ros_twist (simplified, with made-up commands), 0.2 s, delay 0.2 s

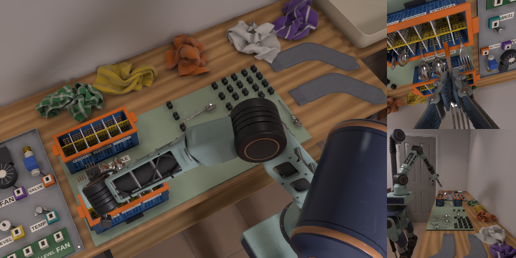R 406 446 1091, 54 -1 -84, 1 100 -1, 6. Base. Camera -107 456 2134, 44 -27 -86, -49 -87 2

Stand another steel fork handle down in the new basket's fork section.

twist: {linear: {x: 0.000, y: 0.002, z: 0.002}, angular: {x: 0.00, y: 0.00, z: 0.00}}
gripper: {position: 0.000}
cmd_vel: {linear: {x: 0.000, y: 0.000}, angular: {z: 0.00}}
